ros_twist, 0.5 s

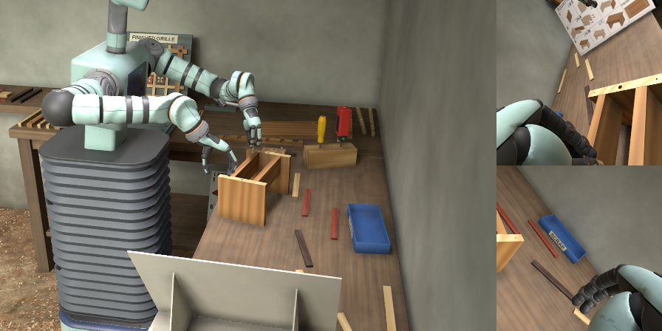R 465 -408 250, 0 1 -100, 99 17 1, 44, tips 13 11 104, 17 67 106, 4 68 105. L 512 -95 205, 3 -5 -100, -58 81 -6, 0, tips 13 -32 104, 17 -41 105, 4 -46 105. Base. Camera 744 -1772 893, -13 90 -41, 99 15 2

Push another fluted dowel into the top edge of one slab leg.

right_twist: {linear: {x: 0.000, y: 0.000, z: 0.000}, angular: {x: 0.00, y: 0.00, z: 0.00}}
right_gripper: {position: 0.044}
right_thumb: {thumb_x: 0.000, thumb_y: 0.000, thumb_z: 0.000}
right_index: {index_x: 0.000, index_y: 0.000, index_z: 0.000}
right_middle: {middle_x: 0.000, middle_y: 0.000, middle_z: 0.000}
left_twist: {linear: {x: -0.020, y: -0.215, z: -0.010}, angular: {x: -0.01, y: -0.02, z: -0.15}}
left_gripper: {position: 0.000}
left_thumb: {thumb_x: 0.000, thumb_y: 0.000, thumb_z: 0.000}
left_index: {index_x: 0.000, index_y: 0.000, index_z: 0.000}
left_middle: {middle_x: 0.000, middle_y: 0.000, middle_z: 0.000}
cmd_vel: {linear: {x: 0.000, y: 0.000}, angular: {z: 0.000}}
